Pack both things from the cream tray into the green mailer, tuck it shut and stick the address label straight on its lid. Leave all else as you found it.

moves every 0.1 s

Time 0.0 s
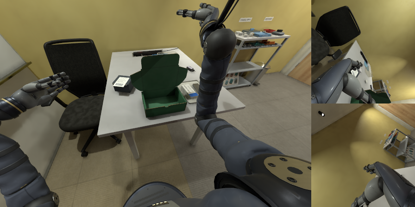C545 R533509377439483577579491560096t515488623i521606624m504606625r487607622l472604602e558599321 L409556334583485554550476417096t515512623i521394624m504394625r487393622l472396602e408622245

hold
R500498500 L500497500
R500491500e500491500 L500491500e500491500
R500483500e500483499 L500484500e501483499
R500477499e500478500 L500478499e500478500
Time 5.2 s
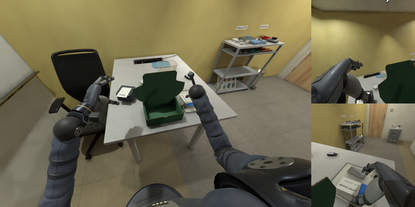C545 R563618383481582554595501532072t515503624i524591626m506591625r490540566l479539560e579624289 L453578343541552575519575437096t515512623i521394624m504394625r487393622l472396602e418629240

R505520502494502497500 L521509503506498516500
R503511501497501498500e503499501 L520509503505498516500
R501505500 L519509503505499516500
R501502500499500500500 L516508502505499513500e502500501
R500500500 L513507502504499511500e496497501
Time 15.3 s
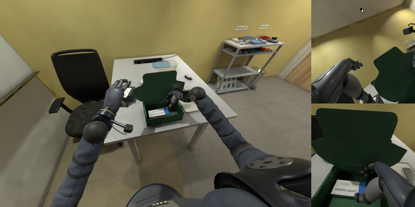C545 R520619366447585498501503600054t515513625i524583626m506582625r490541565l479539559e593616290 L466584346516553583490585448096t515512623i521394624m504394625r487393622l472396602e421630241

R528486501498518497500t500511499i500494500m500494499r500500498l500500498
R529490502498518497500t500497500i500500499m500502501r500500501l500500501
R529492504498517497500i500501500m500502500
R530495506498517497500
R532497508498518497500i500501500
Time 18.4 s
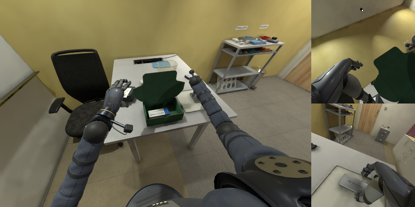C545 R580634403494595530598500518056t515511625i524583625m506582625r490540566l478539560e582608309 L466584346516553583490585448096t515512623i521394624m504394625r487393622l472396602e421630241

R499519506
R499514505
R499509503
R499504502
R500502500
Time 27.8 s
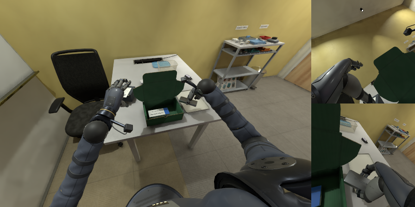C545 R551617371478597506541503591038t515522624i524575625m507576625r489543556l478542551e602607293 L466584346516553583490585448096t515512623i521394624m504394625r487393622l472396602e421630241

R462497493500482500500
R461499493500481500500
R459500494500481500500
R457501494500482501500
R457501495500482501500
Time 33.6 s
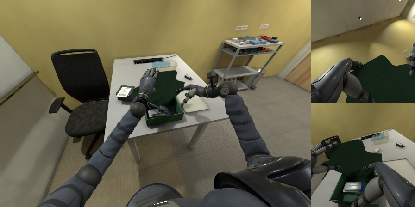C545 R535599360420559491495509599096t515487623i524605624m506606625r490540566l479540559e603615279 L499586376525542587489591459096t515512623i521391623m504394625r487393622l472396602e438620266

R517499506496506517500 L501513488e492505492
R517502508496506517500 L502513487499500500500i500507503
R516503508496506517500 L503516485i499510504
R515503508496506517500 L502520484i499512505m500503501
R515504509496505517500 L500525484i499514505l500503502
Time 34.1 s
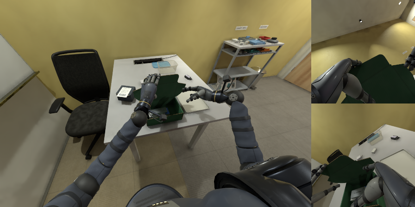C545 R544598364404529497502516599096t515487623i524605624m506606625r490540566l479540559e597623273 L502589367526540588489592462096t515512623i522385620m504390625r487391621l472393600e437625261

R513504509496505515500 L497532489i499516506m500505501r500502501
R510503508497504511500 L494539495i499519507m500506501r500503501l499505503
R505502506498502506500 L493542501i498522508m500506501r500504501l498506504
R501501503499501503500 L495533503i498518506m500505501r500501500e509508483
L496528504i498512503l500499500e507504490
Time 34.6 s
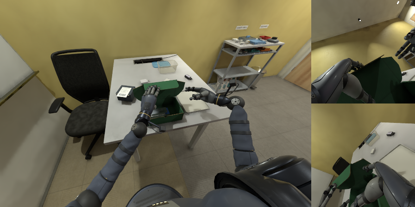C545 R549599366401511502504522598096t515487623i524605624m506606625r490540566l479540559e593626270 L501604362525541588488591460096t515512623i522399626m504395625r488394622l472397603e441631248

L496524506i498508502e505503494
L498517503i498504501l500498499e502502496
L500510495i499500500m500503500e496501496
L502503483i500496499e487502493
L504497475498500498500i501490497
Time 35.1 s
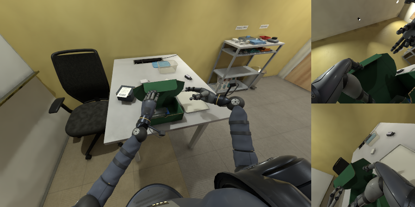C545 R549599366401511502505522598096t515487623i524605624m506606625r490540566l479540559e593626270 L501611360525542587488591460096t515512623i520404627m504395625r488392621l472396602e441633245

L502494475496500495500i501490497
L498493480494501492500r499502501
L495491487492501488500i501495498m500498500
L492489493491501485500m500497500
L490489495491501484500r500499500
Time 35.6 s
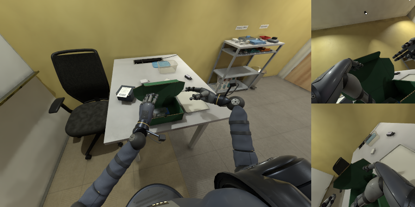C545 R549599366401511502505522598096t515487623i524605624m506606625r490540566l479540559e593626270 L500606350534546582504586449096t515512623i521398625m504395625r487394622l472395602e435633241

L490490496490501484500
L490490496490501484500
L490490496490501484500e491497502
L490490496490501485500e492497502
L490490496491501485500e494498501
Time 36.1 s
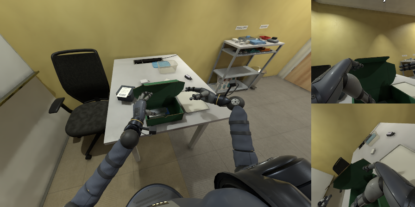C545 R549599366401511502505522598096t515487623i524605624m506606625r490540566l479540559e593626270 L495601347551548572528570434096t515512623i521399626m504394625r487393622l472395602e431632242

L490490496491500484500e495499501
L490491497490500484500e496499501
L490494498490501484500e497500500
L489497500490501484500
L489500501490501485500
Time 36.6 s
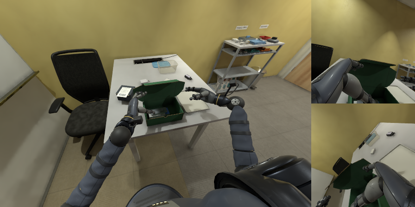C545 R549599366401511502505522598096t515487623i524605624m506606625r490540566l479540559e593626270 L490597346566542563545545423096t515512623i521399626m504394625r487393622l472395602e429632242

L489501502491501485500
L489502503491501484500e486495502
L489503503490501484500e482494503
L488503503490501484500e489496501
L488502503491501484500e494499499
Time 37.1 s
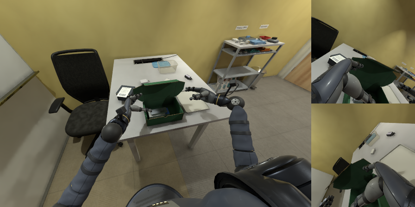C545 R549599366401511502505522598096t515487623i524605624m506606625r490540566l479540559e593626270 L485598347578530555553515416096t515512623i521399626m504394625r487393622l472395602e423630242

L489502503491501485500e495499498
L489503503490501485500e496499499
L489502503490501485500e496499499
L491502502491500486500e496499498
L493502502494500490500e497499498
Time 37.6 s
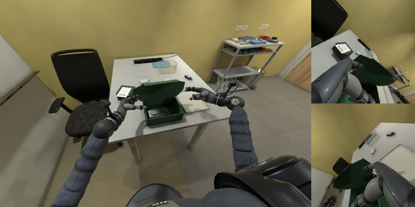C545 R549599366401511502505522598096t515487623i524605624m506606625r490540566l479540559e593626270 L479598348586515550552485416096t515512623i521399626m504394625r487393622l472395602e421630241

L495502501496500494500
L498500500498500497500
L500500500
L500500500
hold
Ri500501500
Rt518511503i501507497m500503500r500500501
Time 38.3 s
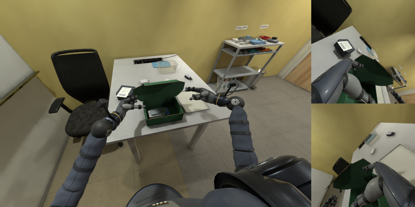C545 R549599366401511502505522598096t515487623i524605624m506606625r490540566l479540559e593626270 L478599348586512549550478416096t515512623i521399626m504394625r487393622l472395602e420630241

Rt546537498i502520490m500512497r500500517l501498505
Rt560568481i502527483m499528492r497527549l497506529
Rt541588460i502530477m498536484r493579547l488540545
Rt500584454i501520482m498530484r493599518l479576526
Rt481554468m499520485r496577488l483577499
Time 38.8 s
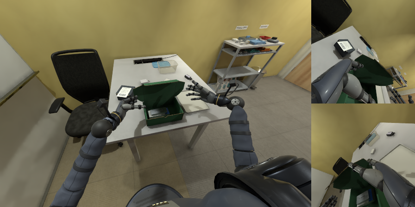C545 R549599366401511502505522598049t579577589i526640602m505643612r484607620l465572605e593626270 L478599348586512549550479416096t515512623i521399626m504394625r487393622l472395602e420630241

Ri500504495m500510491r499533482l492546484
Rt488508497m500505495r500510491l500512491
Rt494503499m500503496r500506494l501504495 Li500495498
Rr500505495l502505495 Lt517491502i501489496m500497500
Lt548461497i502478490m500488497r500493497l499498499
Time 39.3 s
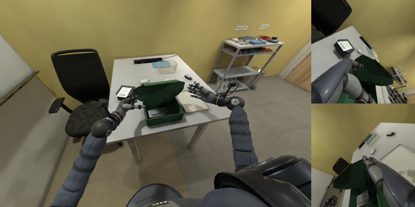C545 R549599366401511502505522598030t556603575i526643597m504653603r483643599l460621587e593626270 L478599348586512549550479416096t518511623i521397625m504393626r487393622l472395602e420630241

Rt500501499l500502498 Lt560431480i505466479m500472492r499485494l496497498
Rm500502498 Lt540411460i505469477m500464484r497470483l492489492
Lt498416453i504480483m500470484r496469478l490484485
Rm500502497 Lt478445468i502491491m500480485
Rt501500500 Li501496495m500490490r498491491l496493492
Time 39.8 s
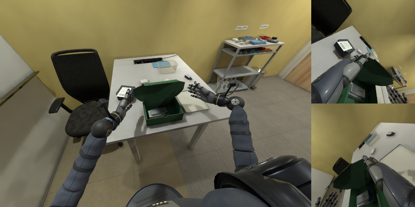C545 R549599366401511502505522598030t556604574i526644597m504655601r483644598l460623585e593626270 L478599348586512549550479416033t567404578i526360602m504351607r483358600l463382591e420630241

Rm500499500 Lt489493498i500500499r499497497l498497496
R500500501m500498502 L500500501t496498499i500496494l499497497
R498501506501501500500t498501500 L499501506501500500500l499497496
R495501512502501501500t499500500 L499501512502499500500
R490502518503501502500 L500502520504498500500l499498497e502497512
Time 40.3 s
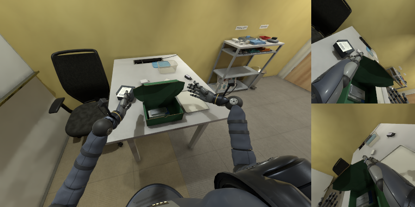C545 R548599369401511503505520598029t556604574i526644597m504653602r483644598l460623585e591626272 L477599351586511550551480416028t555396574i526360601m504347602r482355597l461380589e421629242

R487502522504502502500 L501502526505498500500e498493516
R485502518503502501500 L504502522503498500500e502494515
R485501509502502501500 L509501514502498500500
R487500499 L512500505
R490499493 L512499499
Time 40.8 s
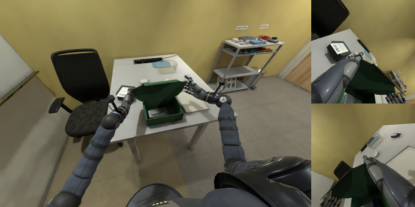C545 R540600376401508506507515599029t556604574i526644597m504653602r483644598l460623585e585628276 L481600361585508553553485417028t556396574i526359600m504347602r482355597l461380589e424628248

R493500490 L511500494
R495500488 L511500491i501498497
R494500485500499500500i501499501 L512500489i500503502
R492500483 L514500487i501500499
R489500481r500498503 L518499487i500503502
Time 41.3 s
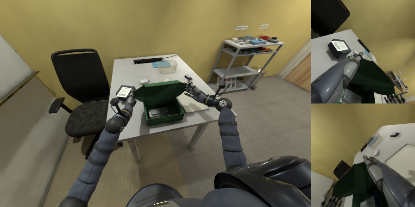C545 R538600370401509508509515598031t556604574i526645594m504654601r482648594l460623585e585630270 L485600356583509555555485418030t556396574i526355596m504347602r482355597l461380589e430631245

R486500480 L521499487i501501499
R485500481i500497503r500497504 L522500490i500503502
R484501483i500497503r500496505 L523501492i501500497
R481501486i500498503e490506491 L524501495e514501501
R480500488 L523500498i500499495
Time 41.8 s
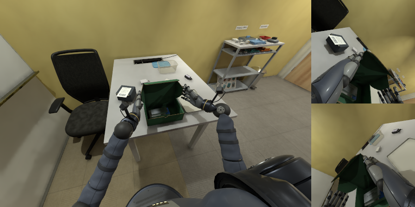C545 R531600360401508507509515598029t556604574i527643596m504653602r483645597l460623585e582632262 L496600351584508554554485417029t556396574i527356596m504347602r482354596l461380589e439633243

R481499491i499498503 L519499500i500498496m500501501
R485500494r499499501 L515499501i500500499m501501502e504498506
R492500497i499498502r500500499 L508500500500502500500i500498499m501501502r500501501e492496508
R500500499499498500500r500501498 L499500499499502500500e484496506
R512499502498496499500m500496505r500502498 L486499496498503499500i500499501m501504505
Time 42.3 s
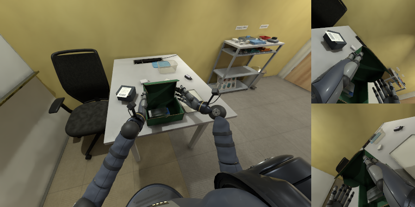C545 R526600358401508507508516598030t556604574i526642598m504656599r482643599l460623585e580633261 L502600351584509553554484417032t556396574i527354592m505343598r482355597l461380589e440632245

R524498506497495499500m500496505 L475498494497505500500i500501503m500504506
R531498510499495498500m500496505 L468498495498505501500i500502504m500504505
R533499514502495497500i500501500m500499502 L464498497501505503500i500503504
R530499518507495497500i500501499m500501499 L465499503505505506500m499500500
R525500521512495498500 L468500508510505508500m500499498
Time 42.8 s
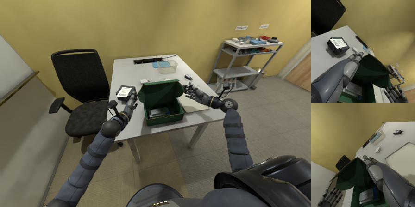C545 R540599363401512499501515599028t556604574i526643598m504652604r482645598l460623585e590628269 L487599349588512546548485414029t556396574i527356597m505348604r482355597l461380589e418627244

R522501523515496498500i500501499 L470502511513505509500
R521501524516497497500m500499500 L470502513513504509500
R519501523516497497500m500499500 L472501513513504509500
R517502522515497498500m500504495 L475501511513503509500
R512501516512498498500 L481501508509502506500
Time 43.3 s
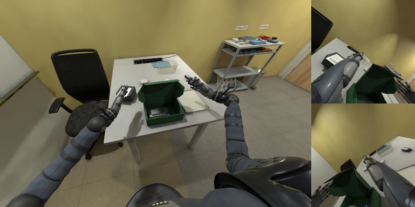C545 R552600377402517495492484598027t556604574i526644597m504648609r482645598l460623585e588624282 L470600355589518543540517410029t556396574i527357597m505347602r482355597l461380589e398615245

R508500510508499498500m500506493 L488501505506502504500
R504500504 L494500502
R501500501m500499500
R500500500500500500500
hold
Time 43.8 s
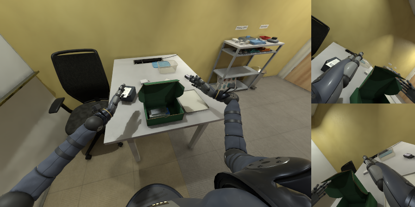C545 R555600379402519495491477597027t556604574i526644597m504648609r482645598l460623585e587623285 L466600357589519542537523410029t556396574i527357597m505347602r482355597l461380589e394611246

Ri501501498m500506493
Rt510493504i500497504m500504495r500499500
Rt522468520i497485515m500496502r501494506l500499502
Rt515438538i495474522m500474515r503484514l503494507
Rt481414546i495466523m500462516r504476518l508488513
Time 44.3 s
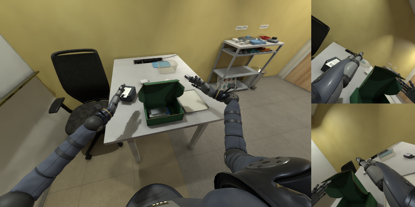C545 R555600379402519495491477597043t575578592i524631610m504641615r483639604l461622587e587623285 L466600357589519542538523410029t556396574i527357597m505347602r482355597l461380589e394612246

Rt443412532r504471517l510486513
Rt445439514r503481510
Rt468469500m500493501r501486505l504496504
Rt490488497l502495503
Rt494496498r500496501
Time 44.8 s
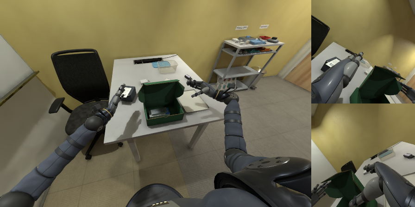C545 R554600379402519495491477597096t521490624i521606624m504607626r487608621l471607600e587623285 L466600357589519542538523410029t556396574i527357597m505347602r482355597l461380589e394612246

Lt510507504i499504505m500502502
Lt523532521i497514514m499513512r501506506l500498497
Lt515563539i495528523m499526519r503514512l503502502
Lt481587546i495530521m499538520r504528520l507509509
Lt442588532i497520512m500529512r504527518l509512511
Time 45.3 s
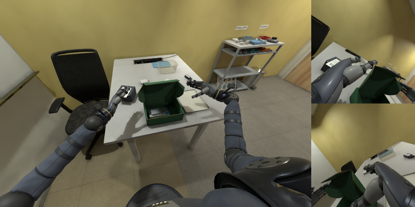C545 R554600379402519495491477597096t516488623i521606624m504607626r487607621l472605602e587623285 L467600357589519542538523410059t573451610i523381618m504372620r485369609l464384593e394612246

Lt445560513i498513506m500519505r503522511l507508507
Lt468529500m500510501r501513505l504505504
Lt491512497l502504503
Lt494505499r500503501
hold
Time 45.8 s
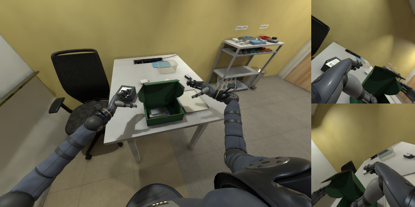C545 R554600379402519495491477597096t516488623i521606624m504607626r487607621l472605602e587623285 L467600357589519542538523410096t520510624i521394624m504393625r487392621l471394601e394612246

hold
hold
hold
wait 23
R499500502502499500500t499510502i500496502m500496500r500495500l500497502 L499500502501500501500t500491501i500507501m500505500r500504500l501503502
R498500504504498499500t499519502i500488502m500488500r500487500l500491505 L499500505503501503500t500484501i500515501m500513500r500512500l501509505
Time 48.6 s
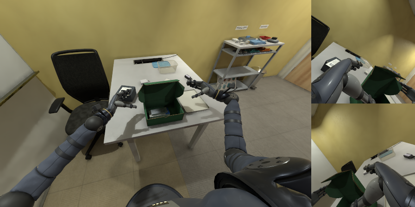C545 R554600380402519495490475596096t515489623i521605624m504606626r487606621l472604602e587623286 L466600357589519542537524410096t515511623i521396625m504394625r487394622l472396602e394611247

R497500507506497498500i500488501 L500500508505503505500t500485501i500515501m500513500r500512500
R496500510508497497500t500513500i500488500m499489500r500488500 L500500511506504506500t500487500i500512500m500513500r500512500l500509504
R495500511510497497500t500504500i500490500m499489500r500489500l501494503 L500500514508505507500t500495500i500505500m500512500r500512500l500509503
R495500511511496497500t500504500i500499500m500499500r500495500l501494502 L500500514508505507500t500495500i500505500m500505500r500505500l500509502
R495500512511496497500t501513499i500494500m500496499r500495500l501492502 L499500514508504508500m500505500r500505500
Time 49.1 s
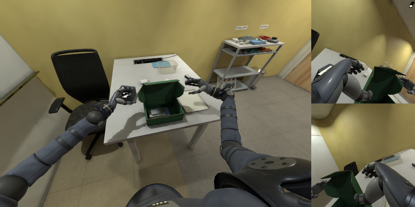C545 R552601385403525492483461590065t515508625i521588626m504589626r487587621l472593608e584620293 L466601363589525538527539412064t515493624i521413625m504414625r487413622l472411609e390600255

R495499512511496496500t500501500i500497500m500496500 L499500514508505508500t500492500i500503500m500499500r500502500
R495499512511496496500i500497500m500495500 L500499514508505508500t500499500m500502500
R495500512510496497500t500496500m500499500 L499499514508505508500t500494500i500504500m500502500
R495500511510496497500t500497500i500499500m500498500 L500500514508505508500t500503500i501500500m500502500r500501500
R494500510510496496500 L502500513508504507500
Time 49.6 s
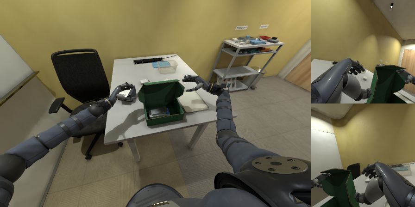C545 R549601391406531490474446580060t515511624i521586626m504586625r487585621l473587609e581613304 L466601370588532534513554417056t515488624i521417625m504415625r487414622l472413609e390588266

R490500506508497497500 L507500510507503506500i500498500
R486500501506497498500 L511499508505502504500
R483500496504499499500 L516499504502501502500
R482499492 L520500500501501501500
R483500490500500500500 L520500498
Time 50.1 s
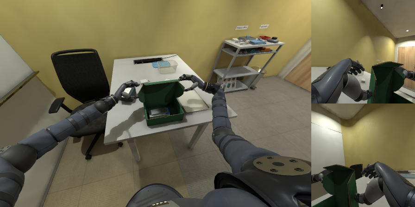C545 R541601391407536490468438572060t515509624i521584626m504584625r487585621l473587609e577614305 L473601374587536533504562422060t515491624i521416625m504416625r487415622l472413609e396587272

R485499490 L519500497
R485500491 L517500498
R485500492 L517500498
R488500493502500501500 L514500497501500500500
R492501492504500501500t502500500 L510500495503499501500
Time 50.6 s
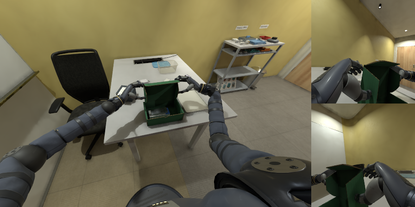C545 R534601386407536491468437571060t514509624i521584626m504584625r487585621l473587609e574619300 L482601373587536533504563422060t514491624i521416625m504416625r487415622l472413609e399591273

R497502490506500502500 L507501492507499501500t501499500
R500503488510500503500 L505503489511500502500
R502505486514500503500t502501500 L504505486514500503500t502499500
R503506484516500503500 L504506485516500503500
R503507484517500504500 L505508484517500503500
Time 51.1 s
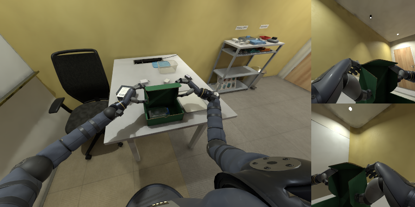C545 R534603380406533498472422556060t515509624i521584626m504584625r487585621l473587609e571624295 L484603368585533541500578437060t515490624i521415625m504416625r487415622l472413609e402602267

R503508485517500505500 L505509484517500504500
R503510485516500504500 L504510484516500504500i501502500
R503511484514499503500 L504511484515501503500
R504512483511499501500 L504512483511501503500t501500500
R505512482508499499500t501497501i500502500m500503500r500502500l500502500 L504513482506501505500t501503500i501500500m500497500r500497500l500497500
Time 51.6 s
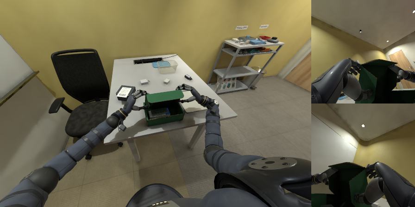C545 R536608371404527506477408531060t515510624i521585626m504584625r487585621l473587609e568627289 L487608359583526549494592461060t515491624i521414625m504416625r487415622l472413609e405611260

R506512483505498494500t501496500i500502499 L502513482502501508500
R507512484503497489500i500502499 L501513483499502511500t500504500r500498500
R507510488503498488500 L500511486498503512500i500501500l500500501
R506508492503498490500t500499500 L499508490498502510500i499501500
R504505496502498493500 L499505494498501507500t501501500i499502500
